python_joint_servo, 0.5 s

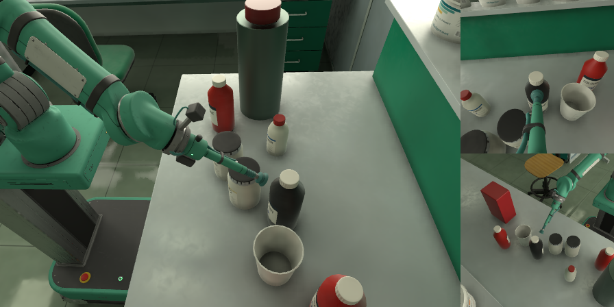R joints 25 -19 65 80 66 24 81, 696 -186 193, 78 1 -63, 7 -100 7, 40. Torso joints 592. Camera 668 -566 746, -7 63 -77, 100 5 -5
arm.servo_j([0.442, -0.338, 1.131, 1.389, 1.147, 0.421, 1.415])
arm.gripper.move(0.040)
torso.move(0.592)

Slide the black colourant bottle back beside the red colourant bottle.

arm.servo_j([0.447, -0.396, 1.244, 1.335, 1.259, 0.426, 1.305])
